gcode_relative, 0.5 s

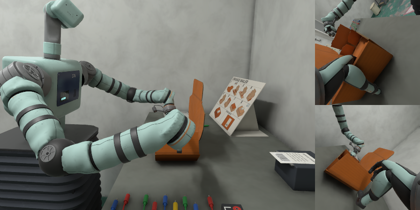R 566 -212 119, 10 53 -84, 16 83 54, 37, tips 13 6 95, 13 74 97, 5 36 65. L 534 114 14, 21 3 -98, -6 100 2, 70, tips 13 -3 106, 17 -86 105, 3 -84 105. Base. Camera 540 -849 368, -8 98 -20, 100 8 0

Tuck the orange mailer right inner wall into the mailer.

T1 G91 G1 X0.0 Y0.3 Z0.1 A0.0 B0.0 C0.0 S80.6
T1 M100 (thumb) -0.1 -13.3 4.6
T1 M100 (index) 4.6 12.0 3.5
T1 M100 (middle) -1.2 50.5 30.9
T2 G91 G1 X0.0 Y0.0 Z0.0 A0.0 B0.0 C0.0 S52.4
T2 M100 (thumb) 0.0 -1.8 -0.1
T2 M100 (index) -0.2 -0.1 0.2
T2 M100 (middle) -0.1 0.8 -0.3
